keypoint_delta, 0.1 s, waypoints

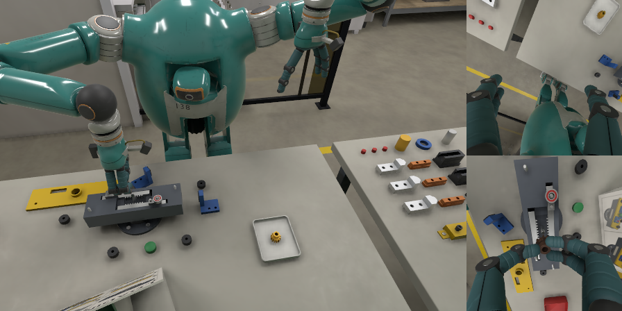R -254 565 462, 1 100 -5, 15 -5 -99, 7, tips 0 -14 129, 12 10 131, -12 10 131. L 189 396 689, 0 100 -1, -81 -1 -59, 126, tips 0 75 145, 12 -74 147, -12 -74 147. Base. Camera 1548, 1 70 71, 100 -2 0

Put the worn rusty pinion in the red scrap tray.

R481498494502500494497500507t500502499i500497498m500497498 L499500500 B500499500
